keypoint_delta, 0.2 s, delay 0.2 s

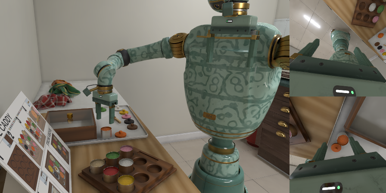R -169 371 937, -2 100 -2, -79 -1 61, 70. L 242 73 653, 0 100 1, -70 -1 71, 110. Base. Camera 1296, 1 27 96, 100 -2 0

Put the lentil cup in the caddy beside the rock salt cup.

R497514526499500501507500510 L500500500 B500500500
